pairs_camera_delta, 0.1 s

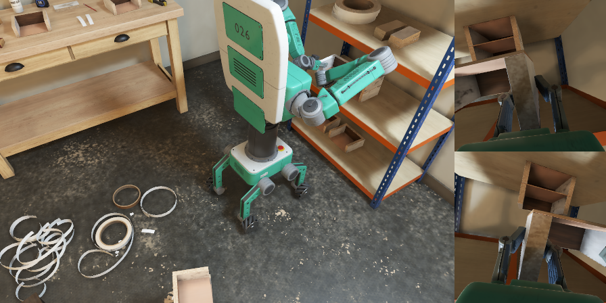R 661 -411 1899, 77 -15 62, -58 -58 57, 19. L 565 -514 1991, 77 -15 62, -58 -58 58, 19. Base. Camera 1832, -1 -69 -72

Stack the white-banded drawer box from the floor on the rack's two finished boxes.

R: position x=+21 y=-7 z=+6 rotation rx=+0.0 ry=+0.7 rz=+0.0 grip=-19 | L: position x=+22 y=-7 z=+6 rotation rx=+0.0 ry=+0.0 rz=+0.7 grip=-19 | base forward=+0 left=+0 turn_left=+0.0
